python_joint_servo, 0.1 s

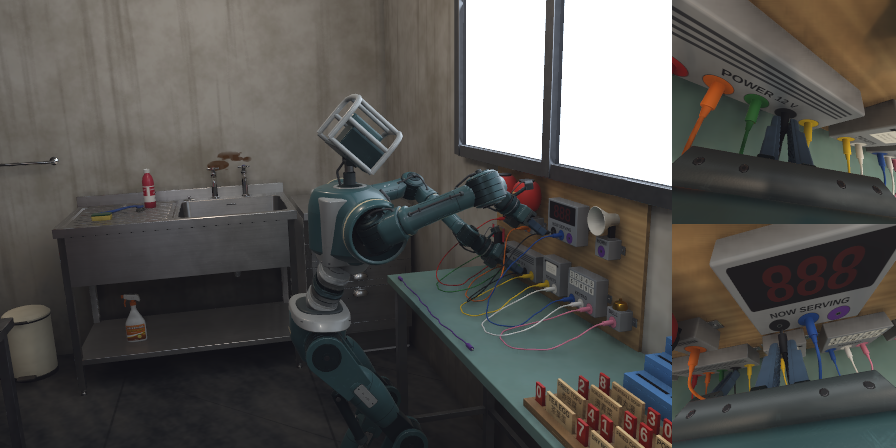R joints 118 30 -113 102 -119 64 -97, 600 -111 258, 77 -2 -64, 0 -100 2, 12. L joints 97 26 -123 94 -153 39 -57, 623 65 77, 76 -25 -60, -1 -92 39, 12. Torso joints 350. Base. Camera -369 -1802 717, 19 96 -22, 98 -20 -4
right.servo_j([2.059, 0.520, -1.974, 1.786, -2.084, 1.117, -1.692])
right.gripper.move(0.012)
left.servo_j([1.692, 0.445, -2.140, 1.639, -2.663, 0.686, -0.996])
left.gripper.move(0.012)
torso.move(0.350)
base.move(0.000, 0.000, 0.000)

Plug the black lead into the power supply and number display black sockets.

right.servo_j([2.057, 0.518, -1.974, 1.782, -2.087, 1.116, -1.691])
right.gripper.move(0.000)
left.servo_j([1.696, 0.448, -2.142, 1.651, -2.658, 0.691, -0.996])
left.gripper.move(0.000)
